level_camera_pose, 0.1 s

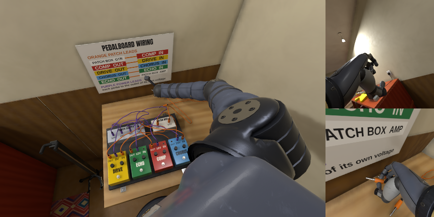R -37 703 682, -37 89 26, 58 1 81, 2, tips 18 34 106, 19 57 108, 6 44 64, -10 42 57, -22 42 52. L -537 311 46, -62 50 60, 36 87 -35, 33, tips 15 -13 110, 15 -80 110, 7 -43 74, -10 -40 66, -21 -39 60. Base. Head -46 52. Camera 749, 0 79 62, 100 0 0
R491676420463589526558501581002t500500500i500500500m500500500r500500500l500500500 L366578262438550560536587465033t500500500i500500500m500500500r500500500l500500500 B500500500 E500500

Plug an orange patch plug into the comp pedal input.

R491674420463589526558501581000t501515492i503486492m500500499r500500499 L366578262438550560536586465034i499499500r500500499
